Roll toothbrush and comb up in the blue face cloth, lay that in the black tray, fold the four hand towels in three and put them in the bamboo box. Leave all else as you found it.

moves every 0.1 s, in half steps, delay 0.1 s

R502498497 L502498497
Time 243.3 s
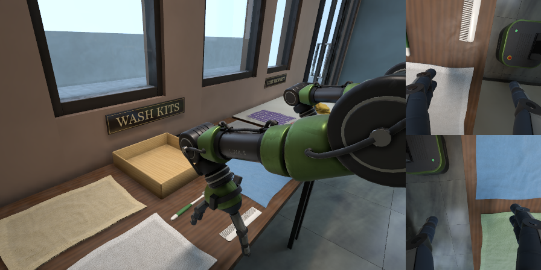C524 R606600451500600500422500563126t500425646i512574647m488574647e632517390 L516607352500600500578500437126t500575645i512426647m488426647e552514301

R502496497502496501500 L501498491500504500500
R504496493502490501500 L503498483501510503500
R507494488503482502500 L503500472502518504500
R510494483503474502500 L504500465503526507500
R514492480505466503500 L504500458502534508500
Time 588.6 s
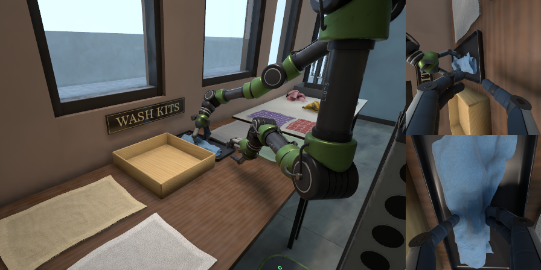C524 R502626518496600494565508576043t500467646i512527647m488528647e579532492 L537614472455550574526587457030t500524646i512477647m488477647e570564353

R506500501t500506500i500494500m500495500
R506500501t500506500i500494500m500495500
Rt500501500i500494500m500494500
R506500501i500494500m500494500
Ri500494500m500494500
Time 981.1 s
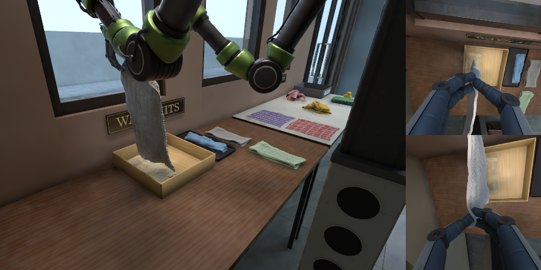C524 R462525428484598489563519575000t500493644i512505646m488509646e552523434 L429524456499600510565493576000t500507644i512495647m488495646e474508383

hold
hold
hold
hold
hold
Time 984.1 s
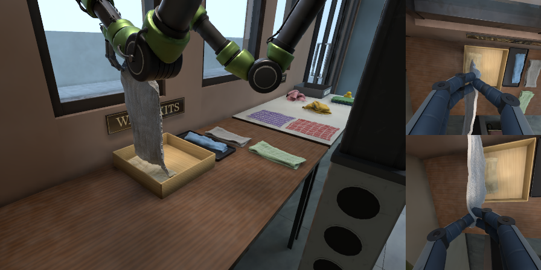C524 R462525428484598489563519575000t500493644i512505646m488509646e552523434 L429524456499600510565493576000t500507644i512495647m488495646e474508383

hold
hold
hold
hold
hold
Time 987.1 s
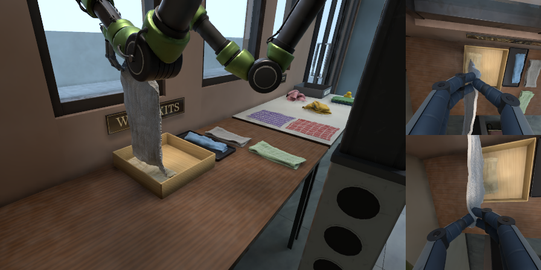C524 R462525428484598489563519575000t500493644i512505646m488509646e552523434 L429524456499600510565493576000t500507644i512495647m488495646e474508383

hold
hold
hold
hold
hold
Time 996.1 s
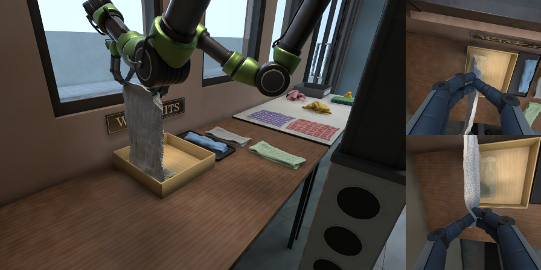C524 R464541434485598490559517579000t500493644i512505646m488509646e559526434 L430537459494600504560501580000t500507644i512495647m488495646e479511383

R525512524502502497500 L528510528
R525514524504502498500 L529512529
R523518523504502498500 L528516528502502501500
R523522523 L526524527
R523528523502502497500 L525528524
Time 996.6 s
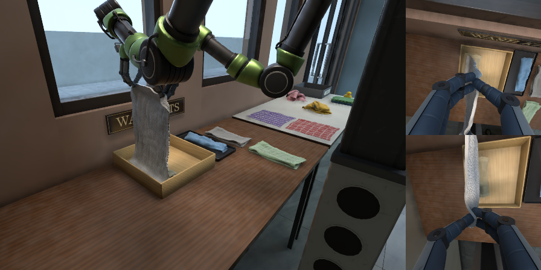C524 R469544440487599492560514578000t500493644i512505646m488509646e562527434 L436540466494600504562500579000t500507644i512495647m488495646e481511385

R524530522 L525530524
R522530522504502498500 L525530524500502500500
R523530523 L523528523
R523530523 L523528523
R523530523503502499500 L524528526
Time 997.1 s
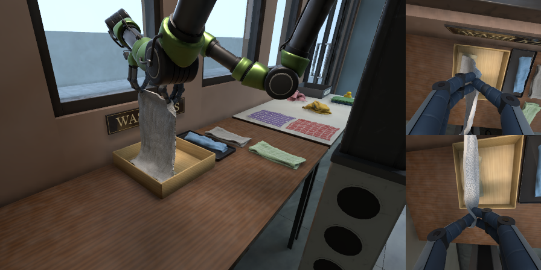C524 R474551445489599494562512578000t500493644i512505646m488509646e567528434 L441547471494600504563500578000t500507644i512495647m488495646e484511387

R522528522504502498500 L524530526
R523530521 L525528524
R522530522 L525528524500502500500
R522530522502502497500 L523528523
R521526519 L522526522
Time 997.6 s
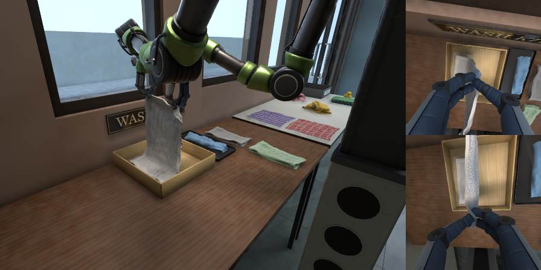C524 R479558451490599496562510578000t500493644i512505646m488509646e572529434 L447554478494600504563500578000t500507644i512495647m488495646e486510390

R519524518 L521524519
R517520515503500499500 L516518516
R513514510 L512514512
R509508505
L504502500
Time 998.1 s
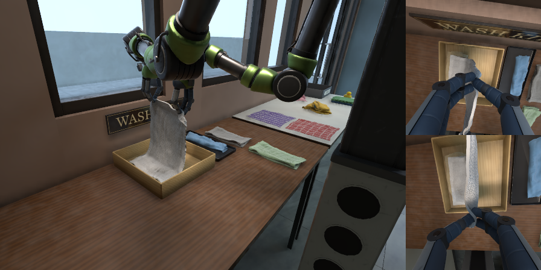C524 R482563455491600497563508577000t500493644i512505646m488509646e574530433 L450559482494600504563500577000t500507644i512495647m488495646e487509392

hold
hold
hold
hold
hold
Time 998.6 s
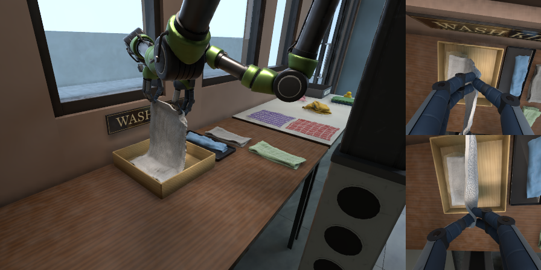C524 R482563455491600498563508577000t500493644i512505646m488509646e574530433 L450560482494600504563500577000t500507644i512495647m488495646e487509392

hold
hold
L501498498
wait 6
R501496498
Re493510503 L501496498e498508503
Re491520504 Le497518505
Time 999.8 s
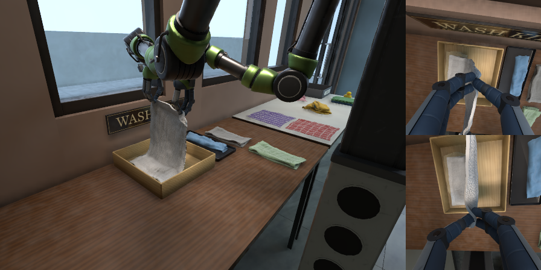C524 R482563455491600498563508577000t500493644i512505646m488509646e574530433 L450560482494600504563500577000t500507644i512495647m488495646e487509392

Re490528506 Le497526505
Re487532506 Le497528505
Re486536508 Le496532507
Re483540509 Le496536507
Re482542508 Le495538509
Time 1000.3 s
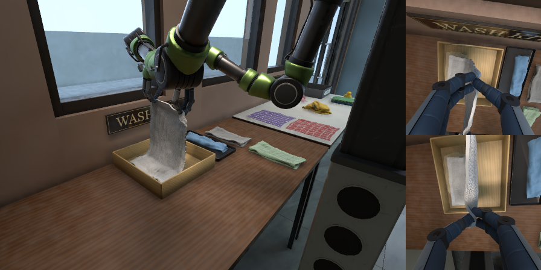C524 R482563455491600498563508577000t500493644i512505646m488509646e572536434 L450559482494600505563500577000t500507644i512495647m488495646e487515392

Re480544509 Le494538510
Re479544511 Le494540510
Re477546512 Le493540512
Re477546512 Le493540512
Re474546512 Le492538514
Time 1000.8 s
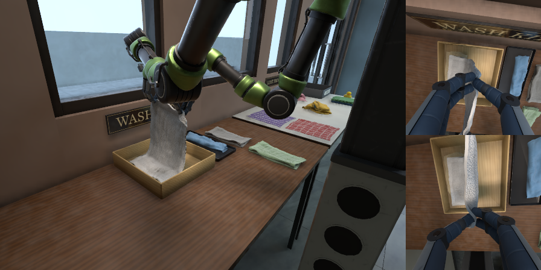C524 R482563455491600498563508577000t500493644i512505646m488509646e568548436 L450559482494600505563500577000t500507644i512495647m488495646e486526394

Re474544512 Le492536514
Re475540511 Le493534512
R502500497e478534510 Le493528512
Re480528509 L501498498e494524510
Re483524509 Le495520509
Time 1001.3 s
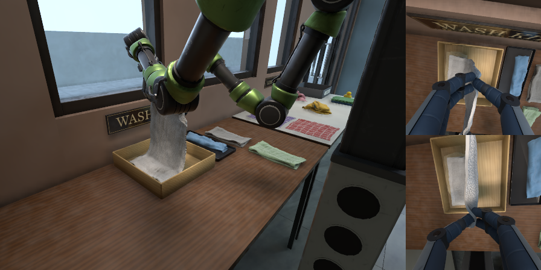C524 R482563455491600498563508577000t500493644i512505646m488509646e564556438 L450559482494600505563500577000t500507644i512495647m488495646e484534396

hold
R501500498e490512506 L501500498e497508505
hold
hold
hold
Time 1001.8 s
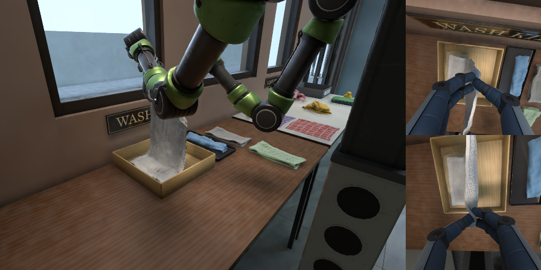C524 R482563455491600498563508577000t500493644i512505646m488509646e562559439 L450560482494600504563500577000t500507644i512495647m488495646e484536397

hold
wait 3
R498500492 L497500493
R492502486500502500500 L494502487500502500500
R484504479 L486504480
R480506474 L480506474
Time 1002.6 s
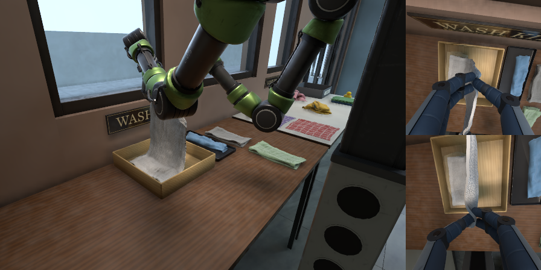C524 R481564454491600498563508577000t500493644i512505646m488509646e562559438 L449560481495600504564500577000t500507644i512495647m488495646e484537396

R476506467497502501500 L475508469500502500500
R473508463 L472510465500504500500
R471510462497502501500 L472514465
R472514465499502502500 L474516466
R476520467499502502500 L477522468
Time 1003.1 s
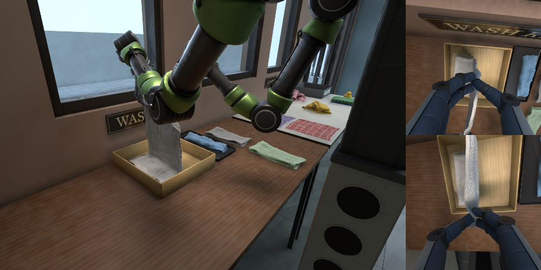C524 R476566447491600496564509576000t500493644i512505646m488509646e560558437 L444562475495600505565500576000t500507644i512495647m488495646e482538393

R478528471499502502500 L480526472
R480532472 L480532472
R479532473498500503500 L479532473
R480532472496500502500 L479532473
R480532472496500502500 L479532473
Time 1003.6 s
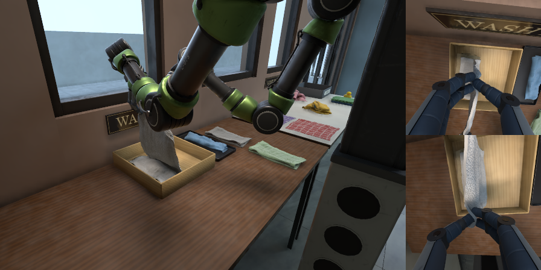C524 R470573440490599495565510575000t500493644i512505646m488509646e560559434 L438570468495600505566500576000t500507644i512495647m488495646e481542388

R480532472 L481532473
R480532472498500503500 L481532473
R480532474498500503500 L480532472
R481534473498500503500 L480532474
R480532472498500503500 L480530474
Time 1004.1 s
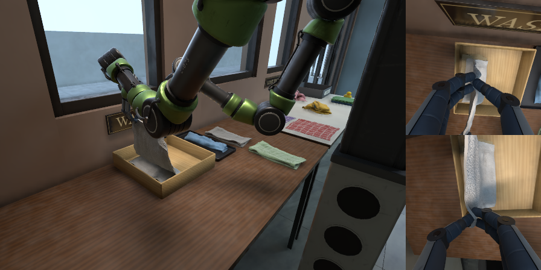C524 R465579435488599493565513575000t500493644i512505646m488509646e561559433 L434576463495600505566500576000t500507644i512495647m488495646e480543384

R479532473496500502500 L480530474
R479532473 L479530473500502500500
R479532473496500502500 L479532473
R480532472 L479532473
R481532473498500503500 L481532473
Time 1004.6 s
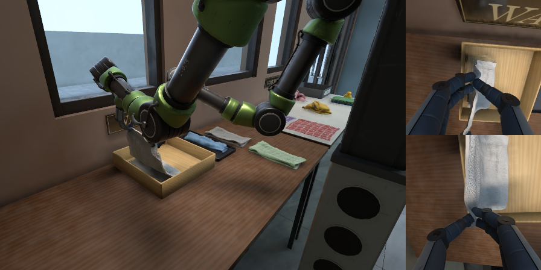C524 R460587429487599491564515575000t500493644i512505646m488509646e560559432 L429584457495600505566500575000t500507644i512495647m488495646e479545381

R483530474498500503500 L482530475
R484528476 L484526476
R488522481 L487520483
R489516487499500502500 L491514488
L495508492
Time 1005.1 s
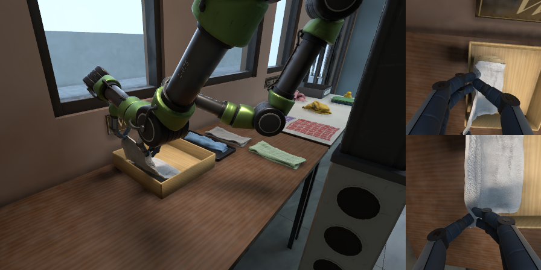C524 R456593424486599490564517575000t500493644i512505646m488509646e559559430 L425590452495600505566500575000t500507644i512495647m488495646e479546378

hold
hold
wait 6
R506500501 L507500504
R510504506 L511502509499500502500
R514506511 L516506516498500503500
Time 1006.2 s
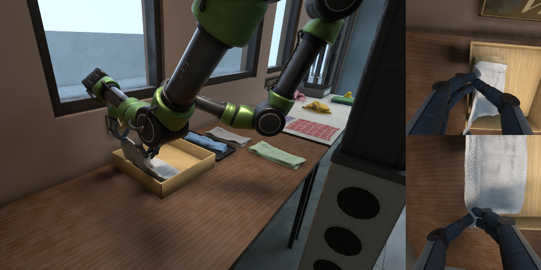C524 R456594424485598490564517575000t500493644i512505646m488509646e560559430 L425591452495600504566500575000t500507644i512495647m488495646e479546378

R518508517 L518508520
R522510522499502502500 L523512523498500503500
R525514524 L524514526496498502500
R525518524 L524518526495498504500
R522520522497500501500 L524520526494500506500
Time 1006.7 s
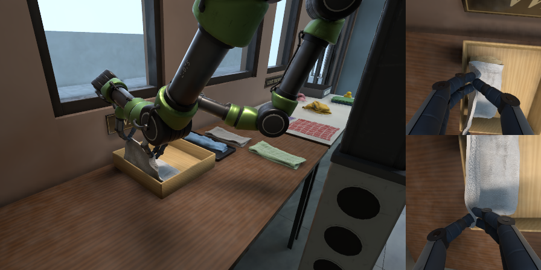C524 R460597429485598490565518574000t500493644i512505646m488509646e564560431 L429594457493600502566504575000t500507644i512495647m488495646e481546380

R520522521496500502500 L522524522494500506500
R520526521495500504500 L520526521494500506500
R521528519495500504500 L520528521494500506500
R521528519495500504500 L520528521493500508500
R519526518 L520530521493500508500
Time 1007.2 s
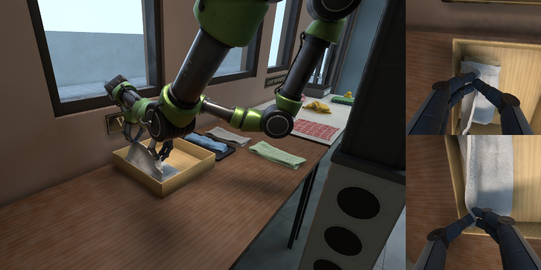C524 R464602433483598487564522574000t500493644i512505646m488509646e567561432 L433599462489599497565509575000t500507644i512495647m488495646e483545383

R519526518495500504500 L521530519491500507500
R519526518495500504500 L521528519491500507500
R519528518495500504500 L520528521494500506500
R521528519495500504500 L520528521493500508500t500474484
R521526519495500504500 L520528521493498508500
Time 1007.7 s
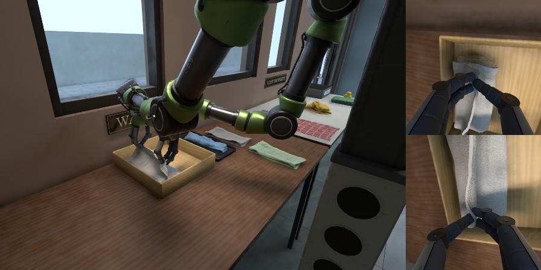C524 R467608438480596483563526573000t500493644i512505646m488509646e571562432 L437606467484598491565517574000t500507644i512495647m488495646e485544387

R520526521495500504500 L521528519491498507500
R518526520495500504500 L521528519491500507500
R519526518495500504500 L518528520491500507500
R519526518493500503500 L518528520493500508500
R519524518495500504500 L517526519493500508500
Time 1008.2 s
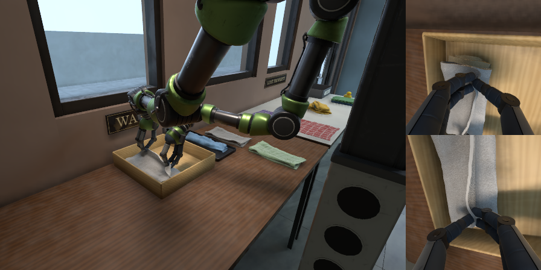C524 R472615443477595479562531572000t500493644i512505646m488509646e575562432 L441614472478596484563526573000t500507644i512495647m488495646e486539395

R516522516495500504500 L518524517494500506500
R513518513 L513518513495500504500
R511512509497500501500 L513514510496500502500
R507506504
L504502500499500502500
